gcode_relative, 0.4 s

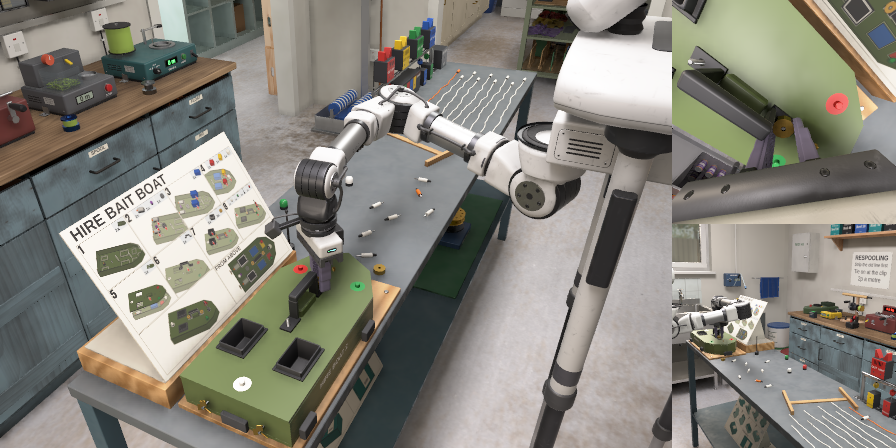R 588 279 100, 0 0 -100, 80 -60 0, 26. Base. Camera 164 1027 790, 39 -74 -55, -89 -45 -2

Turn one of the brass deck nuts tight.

G91 G1 X2.8 Y-0.3 Z0.0 A0.0 B0.0 C36.4 S32.5
